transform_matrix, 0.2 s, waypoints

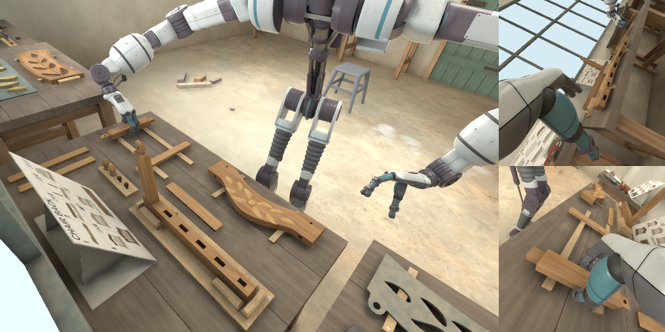R 382 -717 739, 0 0 -100, 23 97 0, 38, tips 22 29 153, 33 87 154, 9 87 154. L 299 411 807, 73 -24 -64, -26 78 -58, 119, tips 21 14 152, 33 -129 154, 9 -130 154. Base. Camera 1083 277 1465, -69 -33 -65, -49 87 7
right matrix: -0.974 0.226 -0.003 0.382 0.226 0.974 -0.003 -0.717 0.002 -0.003 -1.000 0.739; gripper: 0.038; thumb: 0.022 0.029 0.153; index: 0.033 0.087 0.154; middle: 0.009 0.087 0.154
left matrix: -0.635 -0.255 0.729 0.299 -0.584 0.777 -0.236 0.411 -0.506 -0.575 -0.642 0.807; gripper: 0.119; thumb: 0.021 0.014 0.152; index: 0.033 -0.129 0.154; middle: 0.009 -0.130 0.154
base: 0.000 0.000 0.000

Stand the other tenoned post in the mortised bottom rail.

right matrix: -0.974 0.226 -0.003 0.383 0.226 0.974 -0.003 -0.716 0.002 -0.004 -1.000 0.766; gripper: 0.023; thumb: 0.026 0.067 0.140; index: 0.031 0.067 0.149; middle: 0.008 0.070 0.147
left matrix: -0.635 -0.255 0.729 0.299 -0.584 0.777 -0.236 0.411 -0.506 -0.576 -0.642 0.807; thumb: 0.021 0.013 0.152; index: 0.032 -0.130 0.154; middle: 0.008 -0.130 0.154
